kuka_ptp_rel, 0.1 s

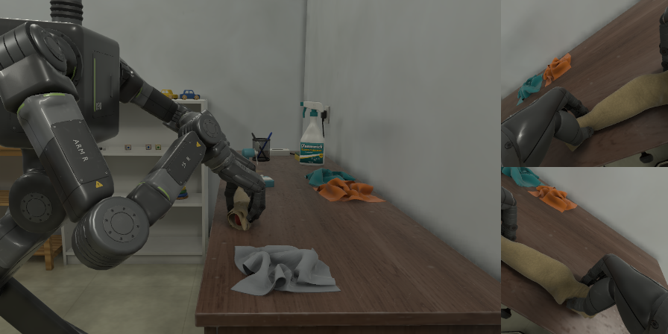R joints 31 21 -51 122 11 -92 58, 407 -32 827, 0 15 -99, 100 6 1, 28, tips 25 11 126, 18 54 126, 4 55 129, -12 53 121, -27 48 109. L joints 51 51 -74 130 23 -80 82, 400 155 821, 2 -9 -100, -100 -6 -1, 12, tips 13 -27 125, 21 -55 127, 4 -52 127, -12 -46 121, -27 -49 109. Torso joints 276. Base. Camera 371 -942 1108, 5 98 -18, 100 -4 1

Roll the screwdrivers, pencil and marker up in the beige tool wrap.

R: GRIP(13.6)
L: GRIP(0.0)
